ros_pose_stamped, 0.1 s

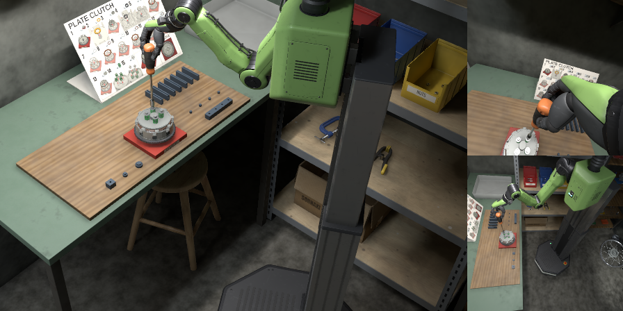R 533 -236 1184, 19 22 -96, 76 -66 0, 23, tips 16 27 124, 25 65 126, 6 63 125, -11 43 56. Base. Camera -8 1325 2317, 12 -72 -69, -98 -20 4
pose: {position: {x: 0.5331, y: -0.2359, z: 1.1837}, orientation: {x: -0.900, y: -0.411, z: -0.131, w: 0.060}}
gripper: {position: 0.0228}
thumb: {thumb_x: 0.0156, thumb_y: 0.0266, thumb_z: 0.1243}
index: {index_x: 0.0247, index_y: 0.0654, index_z: 0.1257}
middle: {middle_x: 0.0060, middle_y: 0.0634, middle_z: 0.1252}
ring: {ring_x: -0.0108, ring_y: 0.0431, ring_z: 0.0559}
base: {forward: 0.0000, left: 0.0000, turn_left: 0.000}

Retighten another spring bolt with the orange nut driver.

pose: {position: {x: 0.5332, y: -0.2360, z: 1.1825}, orientation: {x: -0.900, y: -0.411, z: -0.131, w: 0.060}}
gripper: {position: 0.0077}
thumb: {thumb_x: 0.0173, thumb_y: 0.0464, thumb_z: 0.1183}
index: {index_x: 0.0225, index_y: 0.0539, index_z: 0.1222}
middle: {middle_x: 0.0058, middle_y: 0.0543, middle_z: 0.1212}
ring: {ring_x: -0.0108, ring_y: 0.0432, ring_z: 0.0559}
